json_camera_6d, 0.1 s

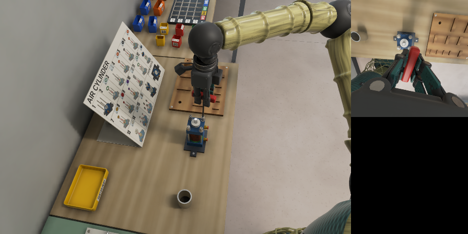R 90 -62 850, 8 56 82, 39 -78 49, 16. Base. Camera 921, -7 -56 -83
{"arm": {"position": [0.090, -0.062, 0.850], "rotation": [-0.916, -0.288, 0.280, 0.395, -0.776, 0.493], "gripper": 0.016}, "base": [0.000, 0.000, 0.000]}

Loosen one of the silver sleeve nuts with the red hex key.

{"arm": {"position": [0.091, -0.063, 0.847], "rotation": [-0.909, -0.303, 0.287, 0.411, -0.768, 0.492], "gripper": 0.000}, "base": [0.000, 0.000, 0.000]}
